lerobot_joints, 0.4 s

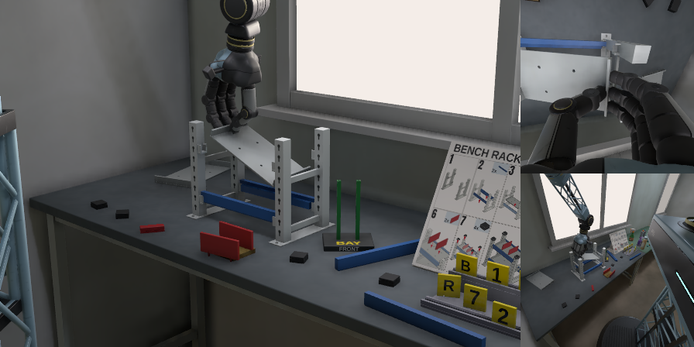R joints 9 75 -44 102 -88 -55 16, 567 -380 214, 18 17 -97, 54 81 24, 0, tips 0 -12 175, 30 11 177, 0 10 177, -30 10 177. Torso joints 782. Camera -1200 -755 604, 95 17 -27, 17 -99 -1
{"j1.pos": 9.1, "j2.pos": 75.3, "j3.pos": -43.9, "j4.pos": 102.5, "j5.pos": -88.4, "j6.pos": -54.5, "j7.pos": 16.1, "grip.pos": 0, "thumb_x.pos": 0.0, "thumb_y.pos": -12.3, "thumb_z.pos": 174.9, "index_x.pos": 30.3, "index_y.pos": 10.6, "index_z.pos": 176.9, "middle_x.pos": 0.0, "middle_y.pos": 10.3, "middle_z.pos": 177.3, "ring_x.pos": -30.3, "ring_y.pos": 10.1, "ring_z.pos": 177.2, "t1.pos": 782.4}

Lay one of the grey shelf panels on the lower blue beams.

{"j1.pos": 10.7, "j2.pos": 78.0, "j3.pos": -42.5, "j4.pos": 100.6, "j5.pos": -86.6, "j6.pos": -53.7, "j7.pos": 14.5, "grip.pos": 0, "thumb_x.pos": 0.0, "thumb_y.pos": 12.0, "thumb_z.pos": 161.6, "index_x.pos": 30.3, "index_y.pos": -1.4, "index_z.pos": 171.7, "middle_x.pos": 0.0, "middle_y.pos": -2.8, "middle_z.pos": 171.4, "ring_x.pos": -30.3, "ring_y.pos": -2.5, "ring_z.pos": 171.5, "t1.pos": 782.5}
